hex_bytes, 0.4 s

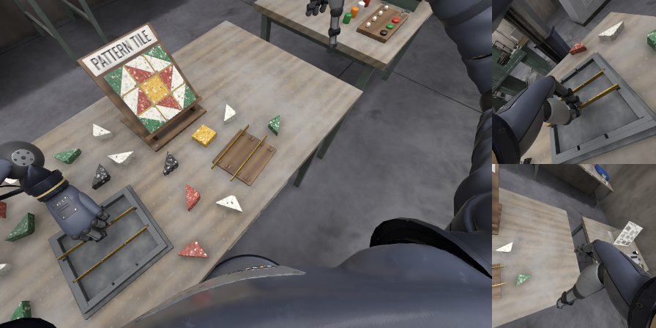R 163 285 496, 0 100 0, -24 0 97, 96, tips 15 -12 123, 21 106 124, 4 106 125, -13 107 122, -28 104 102. L -364 566 123, 3 100 -2, -68 4 73, 0, tips 15 -39 125, 24 -53 126, 7 -53 126, -10 -42 57, -22 -41 52. Base. Camera 610, 0 88 48, 100 0 0

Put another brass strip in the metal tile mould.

8008008008008008000008008008008008008008008008008008008008008008007FF80581B8427D97EEFFF800800800800800800800800800800800800800800800800800800
